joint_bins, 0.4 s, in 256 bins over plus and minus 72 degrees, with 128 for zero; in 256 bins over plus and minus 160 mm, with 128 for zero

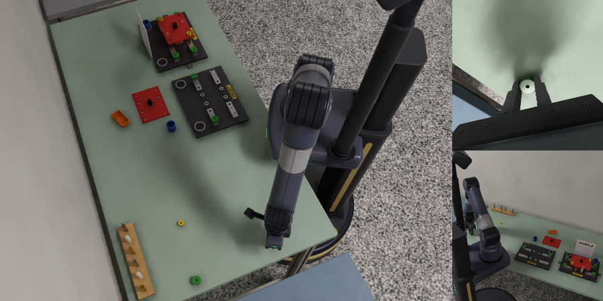R joints -81 56 94 1 29 81, 127 425 835, 0 1 -100, -1 -100 -1, 25. Torso joints 585. Base. Camera 214 857 2134, 6 -49 -87, -99 -12 -1

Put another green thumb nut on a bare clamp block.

139 117 140 129 127 80 44 128 128 128 128
